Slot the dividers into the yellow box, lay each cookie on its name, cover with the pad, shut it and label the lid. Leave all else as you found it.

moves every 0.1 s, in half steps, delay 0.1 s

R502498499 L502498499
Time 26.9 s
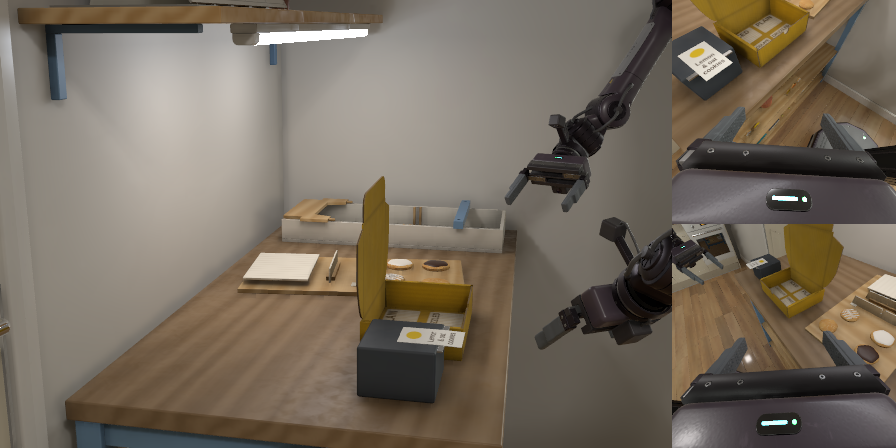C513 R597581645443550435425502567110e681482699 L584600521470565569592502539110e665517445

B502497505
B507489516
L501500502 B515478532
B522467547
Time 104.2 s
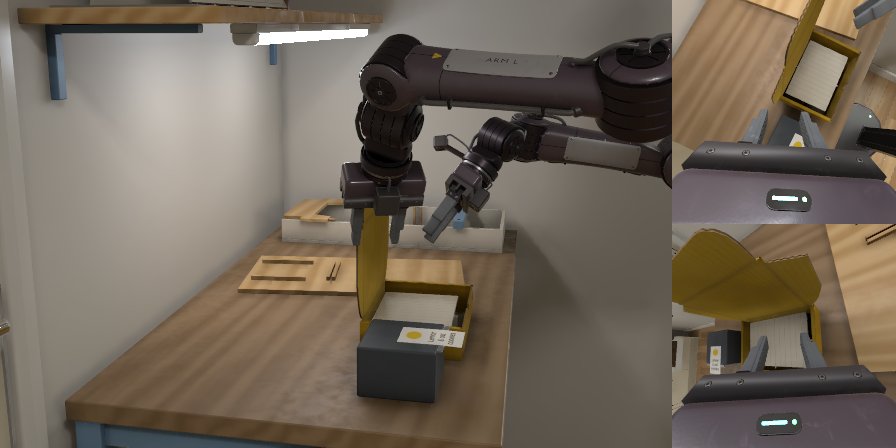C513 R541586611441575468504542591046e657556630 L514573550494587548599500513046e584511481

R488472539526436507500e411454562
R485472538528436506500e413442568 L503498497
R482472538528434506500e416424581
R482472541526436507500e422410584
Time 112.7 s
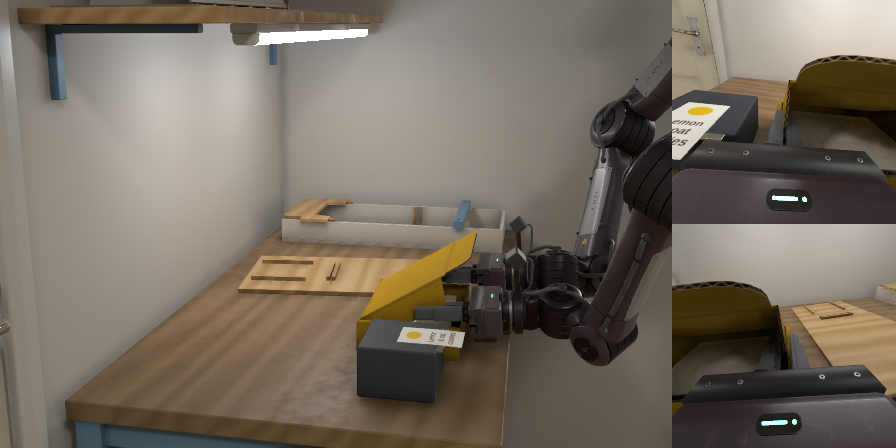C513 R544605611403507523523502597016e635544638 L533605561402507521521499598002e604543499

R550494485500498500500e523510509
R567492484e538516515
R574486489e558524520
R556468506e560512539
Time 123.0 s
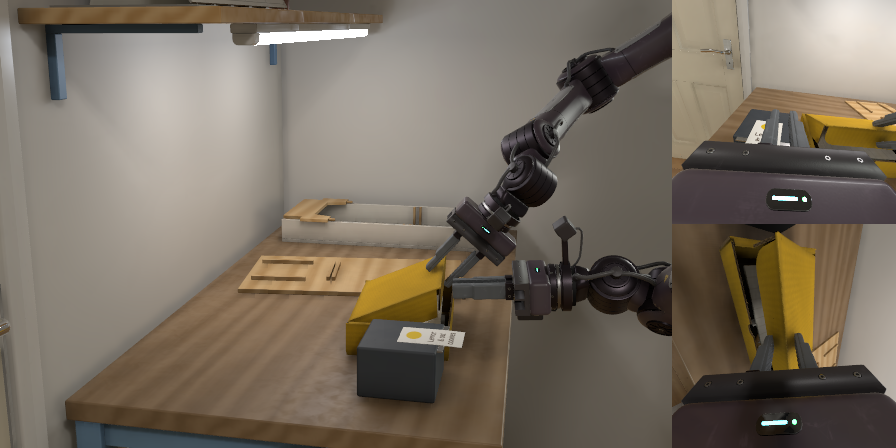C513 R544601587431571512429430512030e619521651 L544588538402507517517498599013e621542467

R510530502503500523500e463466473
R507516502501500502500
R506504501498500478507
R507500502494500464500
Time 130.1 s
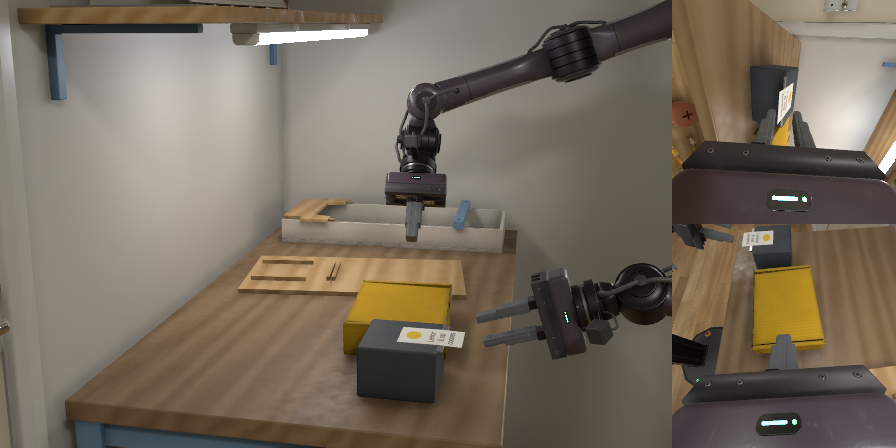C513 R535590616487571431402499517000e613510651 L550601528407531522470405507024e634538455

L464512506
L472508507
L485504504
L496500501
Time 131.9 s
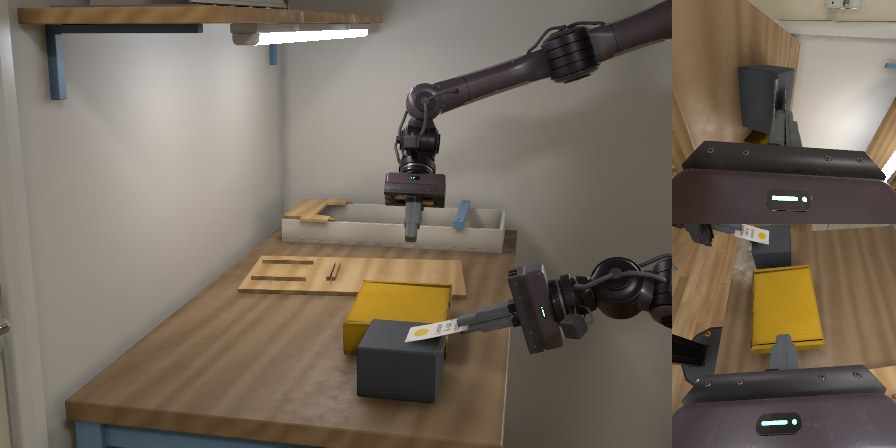C513 R535590616487571431402499517000e613510651 L547596529408531522469405507000e633535452

L521466532499498498500e499508508
L496484565498498494500
L476498594498498491500
L466504610498496488500
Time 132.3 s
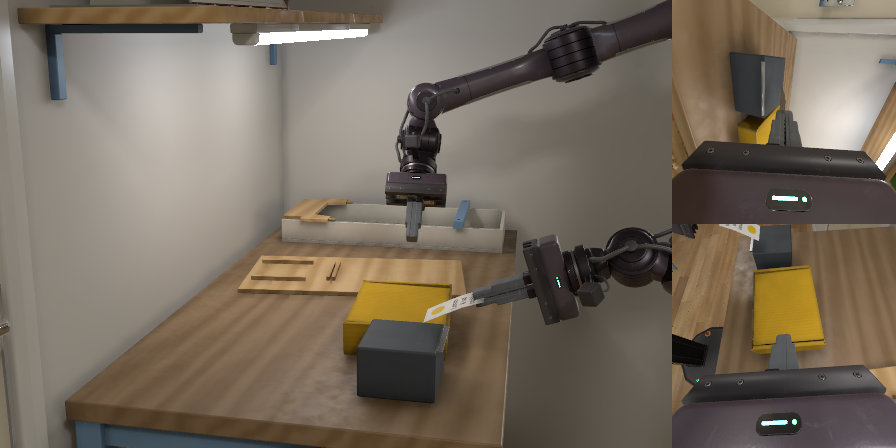C513 R535590616487571431402499517000e613510651 L549591538408535520466406507000e631541460

L467506615498496488500
L470506615498498488500
L470504612497498487500e463532610
L469504608498498488500e462520611
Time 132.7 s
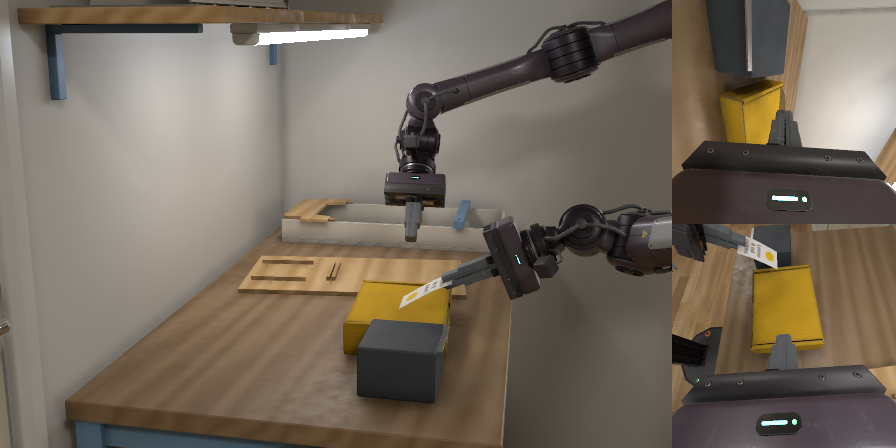C513 R535590616487571430402499517000e613510651 L541592564411543517458410508000e625551483

L473504600498498491500
L479502576498498491500
L488500549
L496500521500500497500
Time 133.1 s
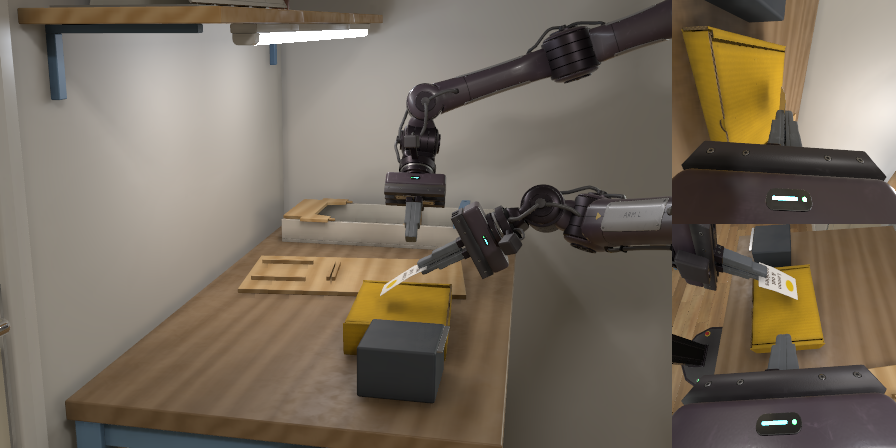C513 R535590617487571430402499517000e613510651 L535593584414549515451413509000e620553501

hold
L502496496
hold
hold
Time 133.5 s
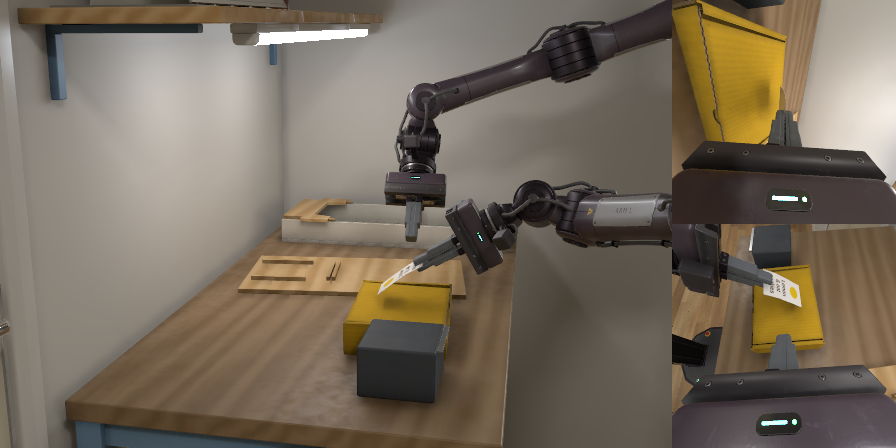C513 R535590616487571430402499517000e613510651 L535593585415550515451413509000e620553502

hold
L500498497
hold
L502498496
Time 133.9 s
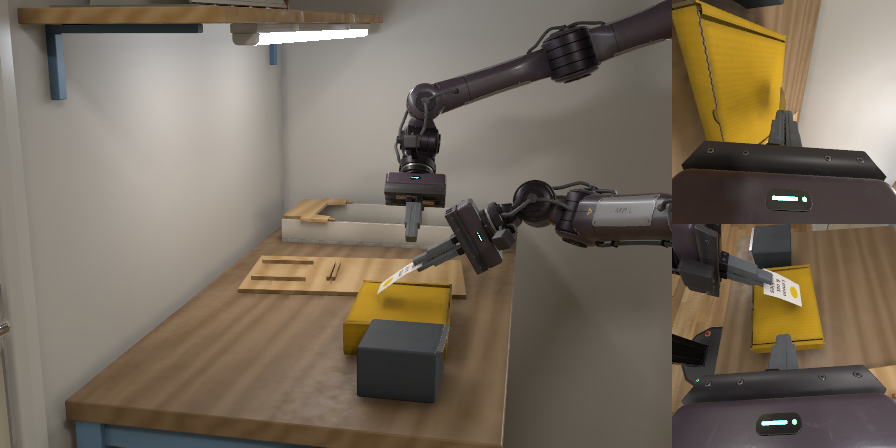C513 R535590617487571430402499517000e613510651 L535593585415550515451413509000e620553502

hold
hold
hold
R498506468e491500486 L502520499
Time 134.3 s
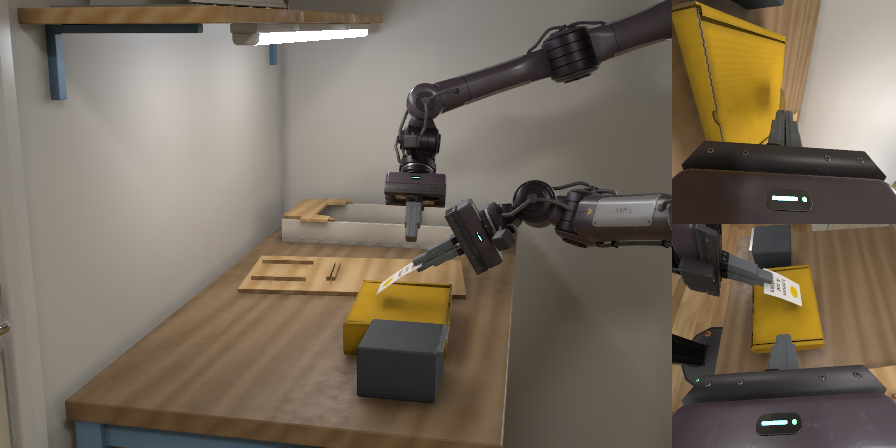C513 R535590616487571430402499517000e613510651 L535593585415550515451413509000e620553501

R487516436e484502471 L502542499500498500500
R478524407e474504446 L505546496
R471528392501500502500e468506426 L509540492
R472532396e469510414 L513536494
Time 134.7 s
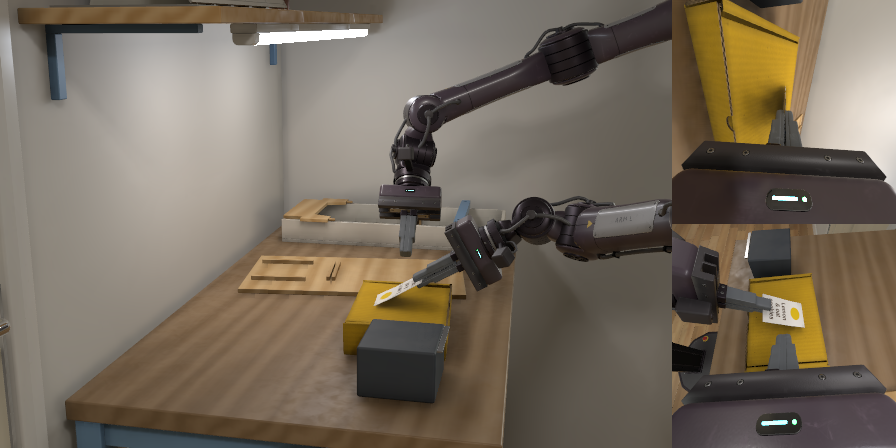C513 R530596599487571430401499517000e609511642 L535603585415550514451413508000e622554504

R478536412501500502500e477516405 L513530497
R488542440e488528406 L509514498
R496544470e503540415
R501536489e511540437
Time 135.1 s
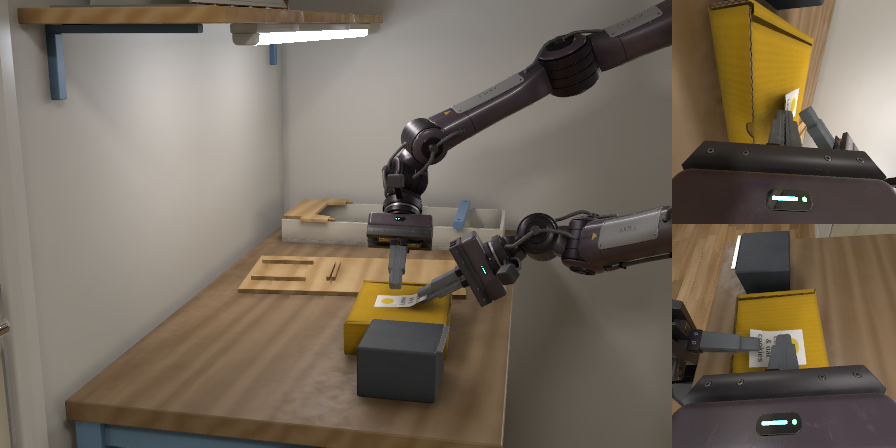C513 R526606585487571431401499516000e606516624 L537607584415550514451413508000e623554505

R506518495e511530460
R507506499e508516481
Re505510496
hold
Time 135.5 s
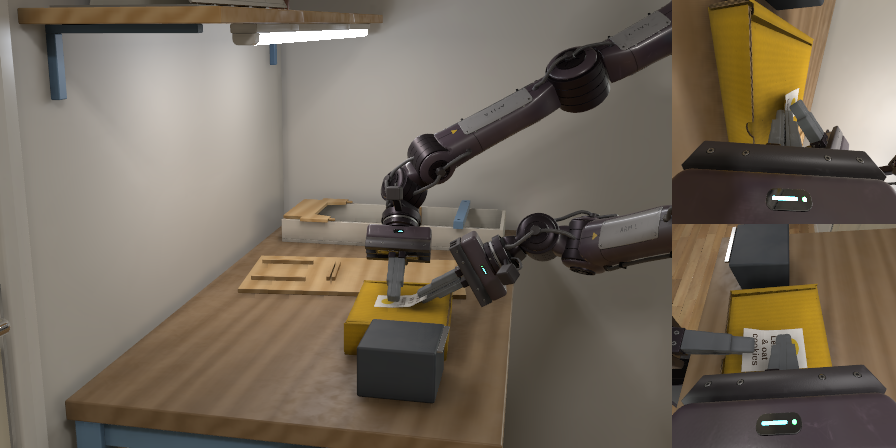C513 R525608584487571430401498516000e608520619 L537607584415550514451413508000e623554505

hold
L503494500500500500512
L503492500
L503492500
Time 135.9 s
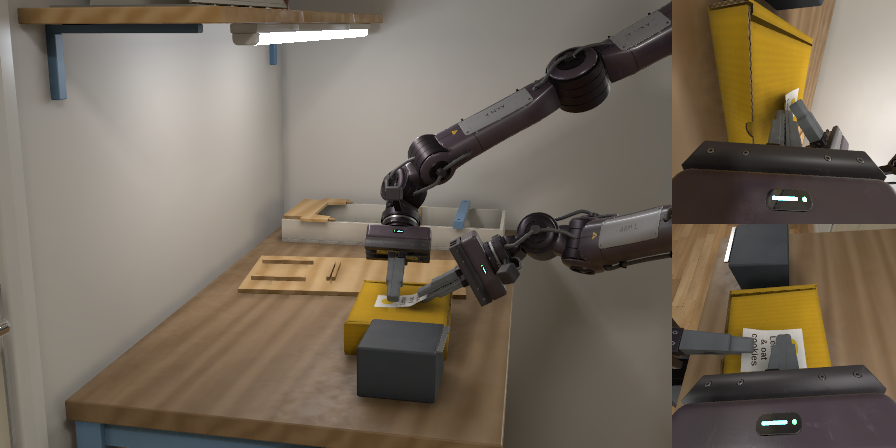C513 R525608584487571430401498516000e608519619 L537606584415550514450413508000e623554504

L506494498
L525494495
L545488492
L559472490
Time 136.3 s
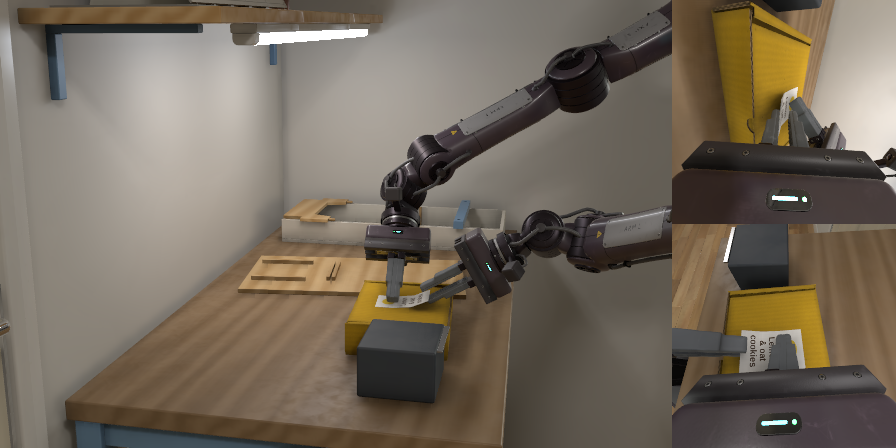C513 R525608584487571430401498516000e608520619 L542605584415550514450414508012e625555502

L564456489
L556458490
L542466492
L522480495
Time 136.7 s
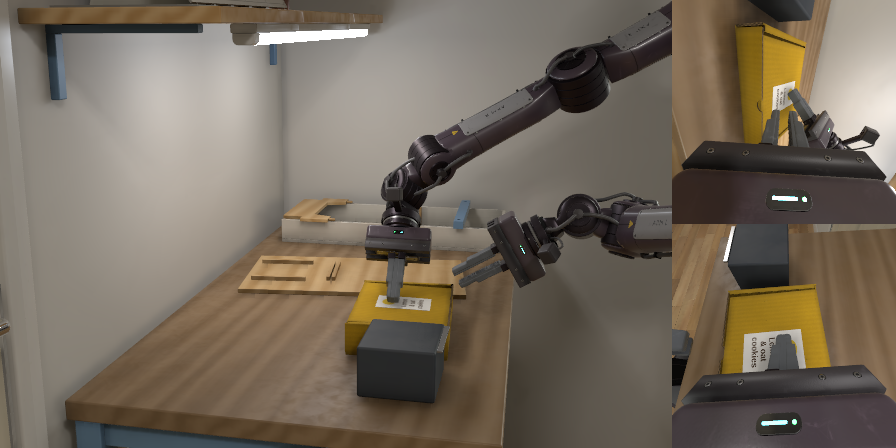C513 R525608584487571431401498517000e608520619 L553596581415550514450414508012e628556498

L507492499
L501498502
hold
hold
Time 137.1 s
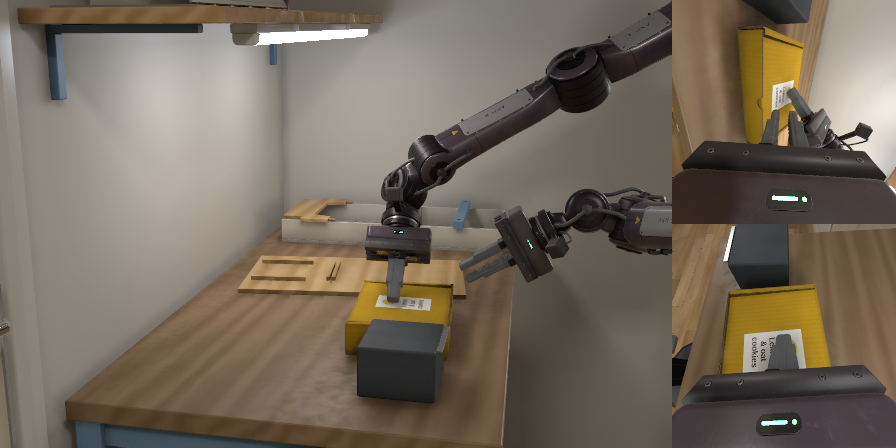C513 R525608584487571430401498517000e608520619 L554596582415550514451413508012e628556498

hold
R510494502e497492515
R514486501e493478539
R532486498e498474577
R550490495e511480596
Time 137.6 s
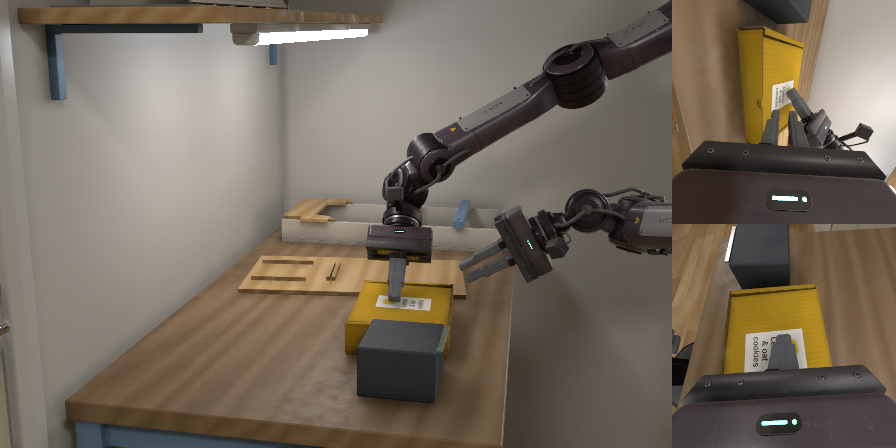C513 R526607584487571431401498517000e607516629 L554596581415550514451413508012e628556498

R543494496e513492564
R523502497e506502513
R511508494
R503510495
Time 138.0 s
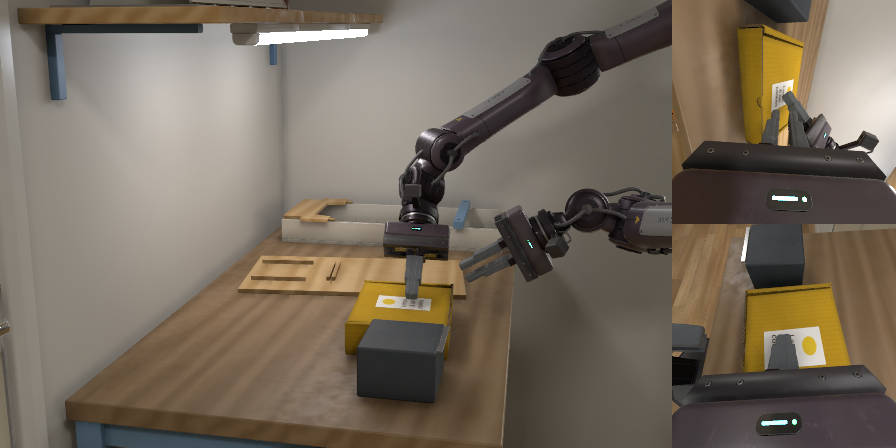C513 R533607584486571431401498517000e609515638 L554596582415550514451413508012e628556498

hold
R504500499
R506492501
R504484499500500500540
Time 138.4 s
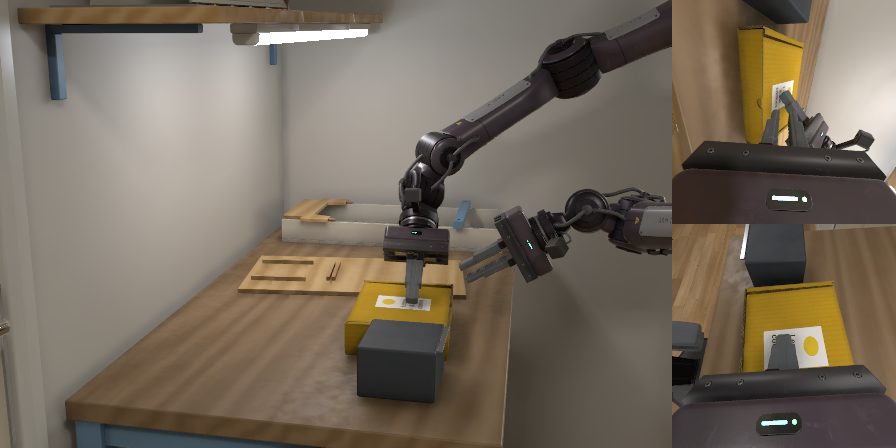C513 R533608583487571431401498517000e609515638 L554596582415550514451413508012e628556498

R497480500500500500540
R493486501500500500540
R488492502500500500540
R490494500500500500539
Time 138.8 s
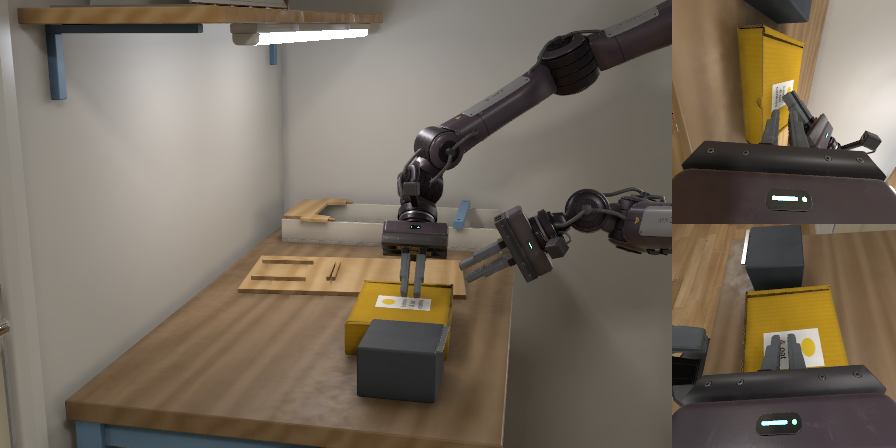C513 R532606584487571431401498517024e608514636 L554596582415550514451413508012e628556498

R494498499
R500502500
R504506499
R506508498
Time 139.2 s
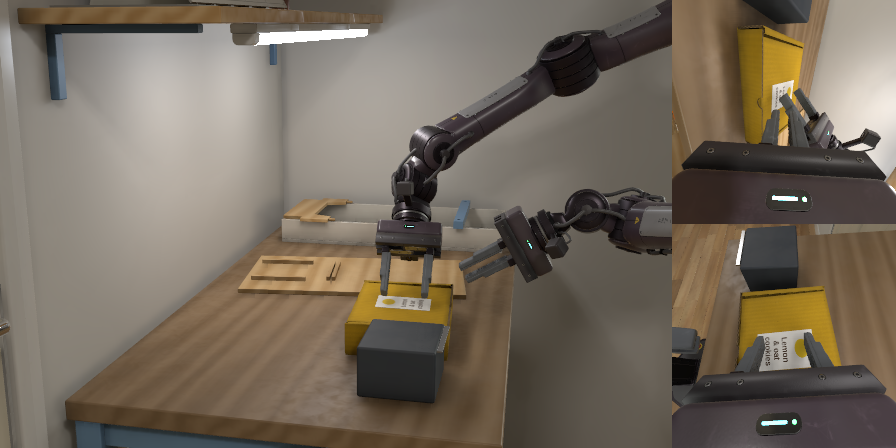C513 R530606584487571431401498517056e608515634 L554596582415550514451413508012e628556498

R504510499
R504510499
hold
hold
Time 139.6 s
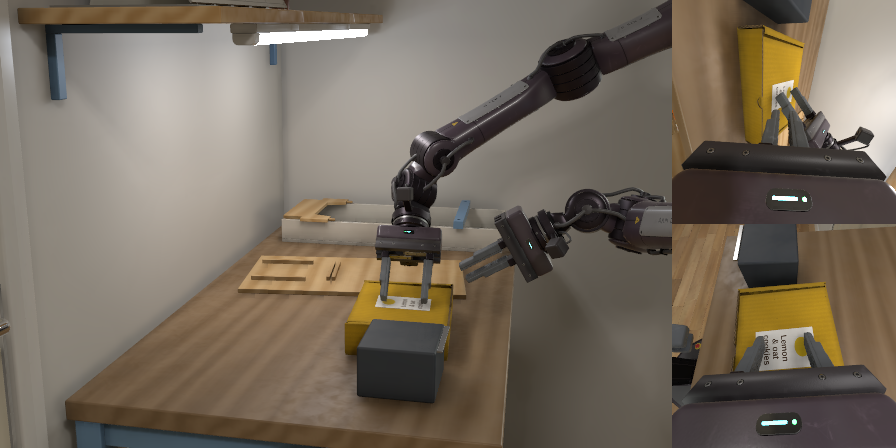C513 R530608584487571431401498517056e608516631 L554596582415550514451413508012e628556498

hold
R508478506 L497492477500500500540
R511456517500500500523 L494486451500500500540
R517448540498506501500 L491480425500500500540e492482424
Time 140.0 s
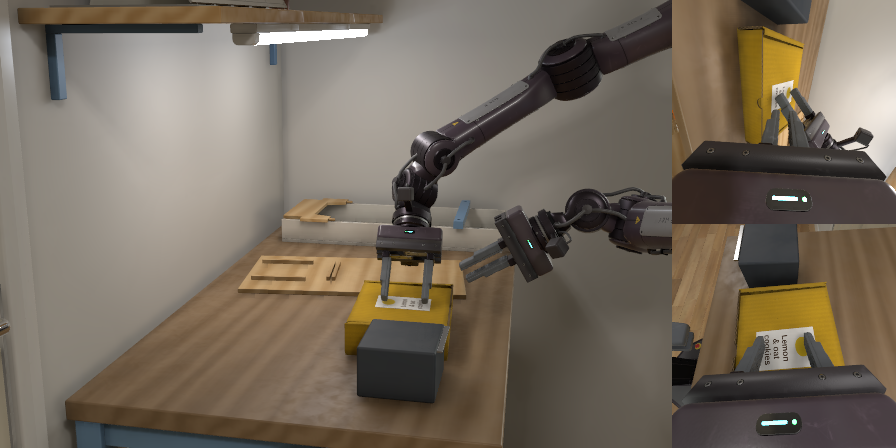C513 R530605585487571431401498517056e608513638 L553595578415550514450414508012e628555493

R529450564497514500500 L488476409500500500540
R537454586494518499500 L487474408498500501540
R541460598493520501500 L490476418500500503528
R542464602493522501500 L492482439501500502500
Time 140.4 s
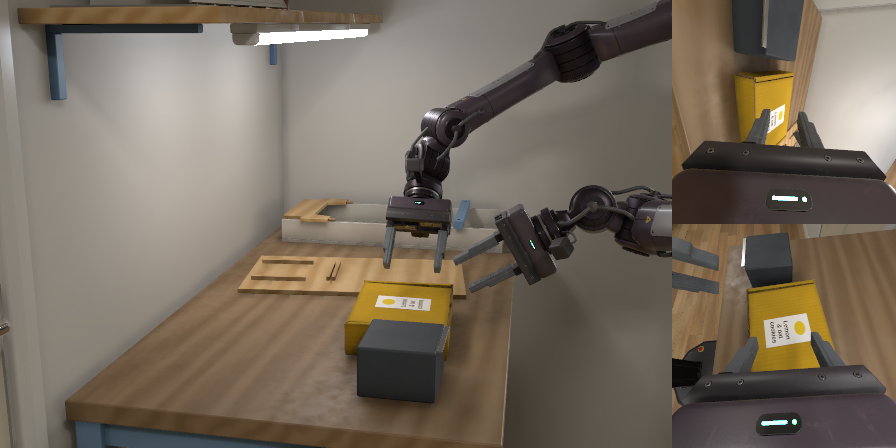C513 R536595600479569431404498528079e621508662 L550590559415550514451413508053e628549473

R541464601493522501500 L494490461
R540466596494522502500 L498494478
R536470589496520501500
R527476565496514501500
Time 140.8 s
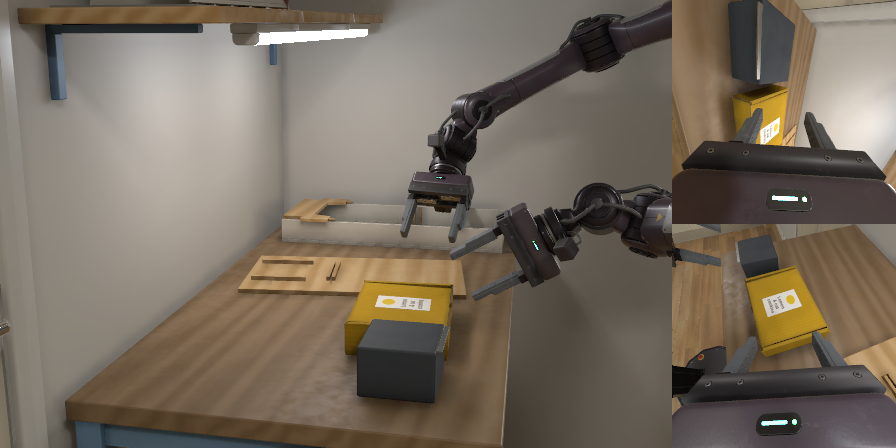C513 R545588623466566433410499544079e639505678 L549588552414550514451413508060e628546468

R518484542497508500500
R510494518499504498500
hold
hold
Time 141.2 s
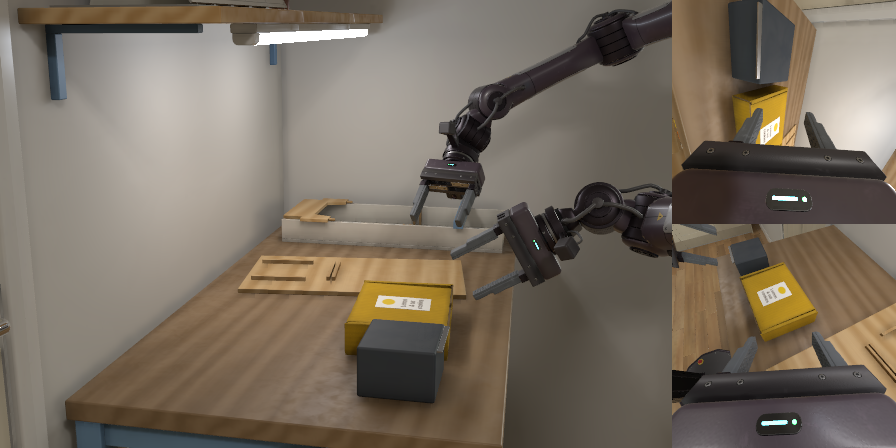C513 R548585631462564433413500549079e643503681 L549588552414550514451413508060e628546468

hold
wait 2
R502498499
R499498498
hold
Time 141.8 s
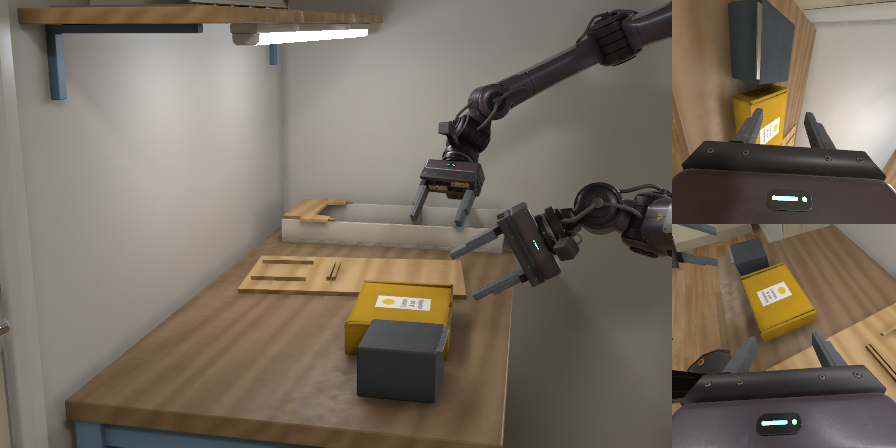C513 R548585631462565433413500549079e643503680 L549588552414550514451413508060e628546468

hold
hold
hold
hold
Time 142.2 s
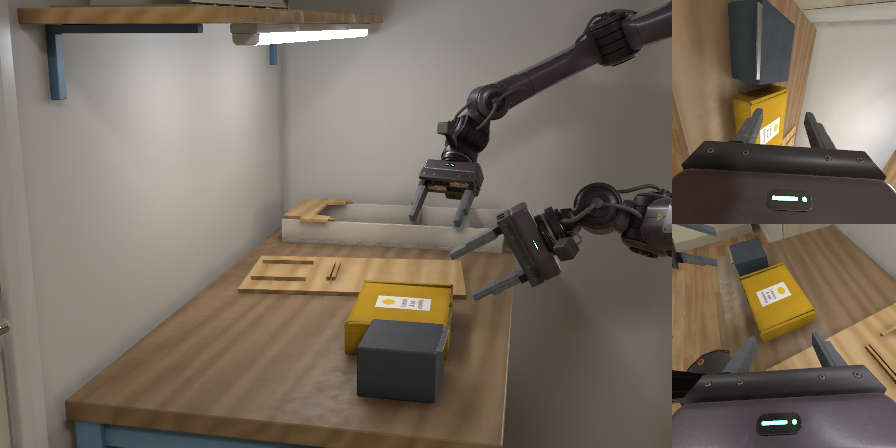C513 R547585631462565433413500549079e643503680 L549588552414550514451413508060e628546468

hold
hold
hold
hold
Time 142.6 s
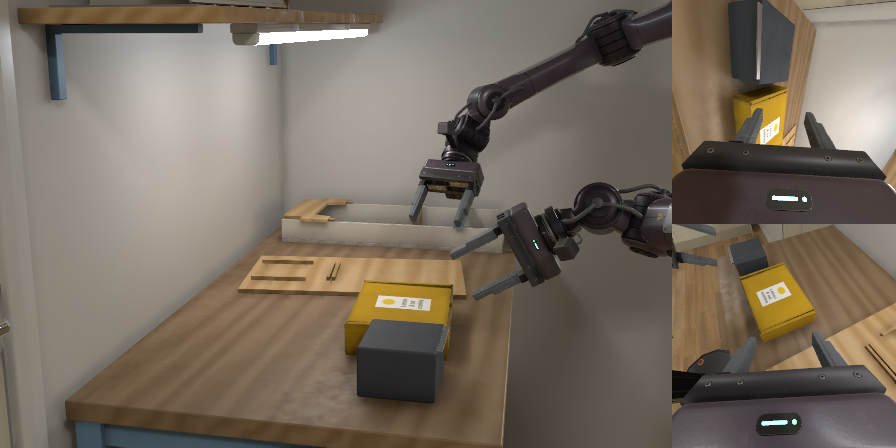C513 R547585631462565433413500549079e643503680 L549588552414550514451413508060e628546468

hold
hold
hold
hold
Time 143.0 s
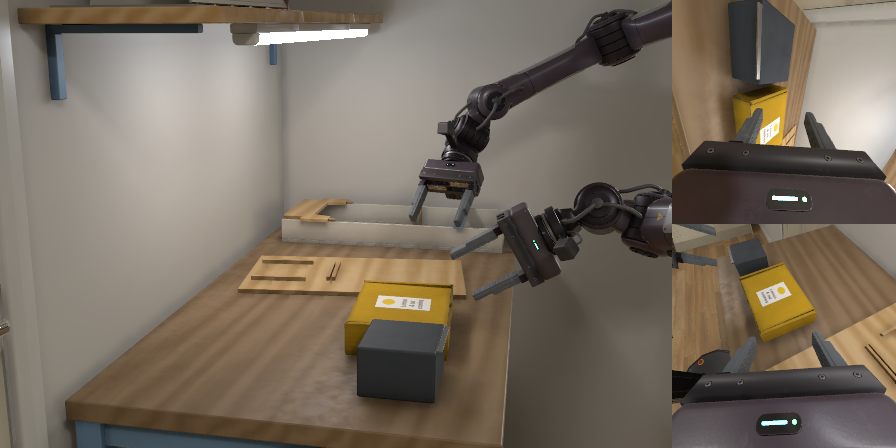C513 R547585631462565433413500549079e643503680 L549588552414550514451413508060e628546468

done
